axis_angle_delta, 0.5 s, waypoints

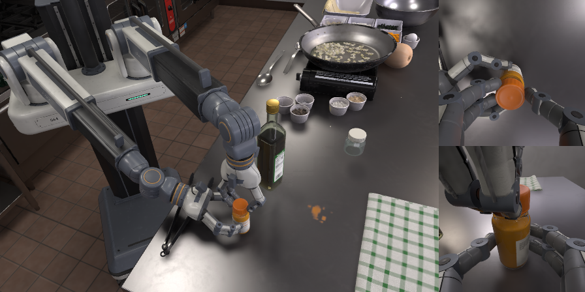R 716 259 941, 60 74 -30, 78 -63 0, 35, tips 0 -26 145, 12 26 146, -12 27 146. L 719 267 1003, 0 -1 -100, 81 59 0, 29, tips 0 23 144, 12 -21 145, -12 -25 146. Camera 1187 80 1664, -70 22 -68, 36 93 -7

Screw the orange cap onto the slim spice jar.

right position: 0.0 0.0 0.0; rotation: 0.13 0.08 0.99 0.3; gripper: 2.0; thumb: 0.0 2.9 -1.3; index: 0.0 -2.2 -0.7; middle: 0.0 -2.2 -0.7
left position: 0.0 0.0 0.0; rotation: 0.18 -0.05 -0.98 0.3; gripper: 3.6; thumb: 0.0 0.3 0.0; index: 0.0 -0.3 0.0; middle: 0.0 -0.3 0.0
